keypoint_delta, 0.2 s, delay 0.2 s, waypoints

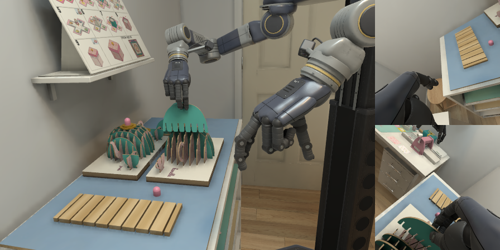R -21 220 847, 3 100 -1, -9 -1 -100, 0, tips 16 42 124, 21 56 125, 4 53 123, -10 41 66, -22 39 60. L 137 213 435, 0 100 1, 100 0 10, 96, tips 15 12 123, 24 -105 125, 6 -106 126, -10 -40 66, -21 -39 60. Base. Camera 436, -2 32 95, 100 6 0

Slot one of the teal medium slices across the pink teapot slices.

R500516501t502514494i500494497m500494497r500500500l500500500 L500500501t500500500i500499500m500500500r500500500l499500500 B500500500
